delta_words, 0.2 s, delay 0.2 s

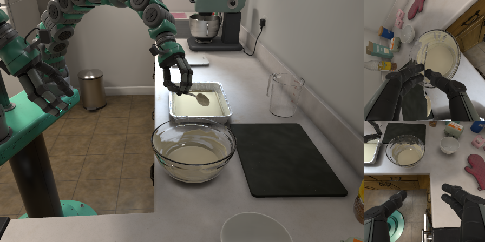R -257 298 596, 58 82 1, 10 -6 -99, 70, tips 0 -44 146, 12 43 147, -12 43 147. L 3 373 816, 30 70 -65, -70 63 35, 0, tips 0 9 144, 12 -7 146, -12 -7 146. Camera 597, 1 51 86, 100 -2 0

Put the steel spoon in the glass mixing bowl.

R right 0 tipaway 0 open 1t500500500i500500500m500500500 L left 12 down 20 near 102 tipaway 1 cw 2 tipright 4t500493497i500507497m500506498
